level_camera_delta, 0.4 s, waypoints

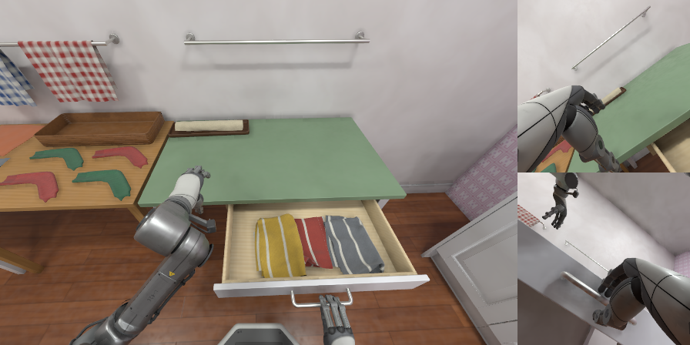R 199 710 124, -3 38 93, -1 -93 38, 33, tips 14 26 134, 25 75 135, 6 75 135, -11 76 131. L -171 478 376, 0 88 47, 0 47 -88, 96, tips 9 5 134, 25 -107 136, 7 -107 135, -12 -108 131. Base. Head 0 46. Camera 1429, 0 72 70, 100 0 0

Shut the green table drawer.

R500500500499500499491t501506500i500496500m500496500r500495500 L500500499500502500500t500500500i500501500r500500500 B500500500
